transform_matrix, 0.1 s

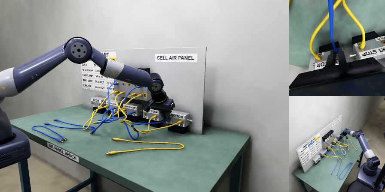R 697 -361 73, 50 1 -87, -2 100 0, 12. Base. Camera -158 -898 390, 77 61 -20, 62 -78 -1
matrix: -0.868 -0.021 0.496 0.697 -0.017 1.000 0.014 -0.361 -0.496 0.004 -0.868 0.073; gripper: 0.012
base: 0.000 0.000 0.000

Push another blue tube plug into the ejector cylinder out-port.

matrix: -0.863 -0.022 0.504 0.703 -0.018 1.000 0.013 -0.360 -0.504 0.003 -0.864 0.071; gripper: 0.000
